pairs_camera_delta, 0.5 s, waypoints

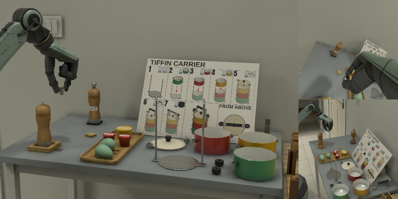R -295 -42 1484, 0 97 23, 71 -17 69, 7, tips 20 37 148, 21 72 150, 8 54 76, -14 52 68. Camera 489, 1 -97 -22

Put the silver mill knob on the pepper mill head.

position x=-51 y=+12 z=-59 rotation rx=-0.6 ry=-0.2 rz=+0.6 grip=-7 thumb thumb_x=+2 thumb_y=+16 thumb_z=-4 index index_x=+2 index_y=-15 index_z=-5 middle middle_x=+0 middle_y=-1 middle_z=+1 ring ring_x=+0 ring_y=+0 ring_z=+0
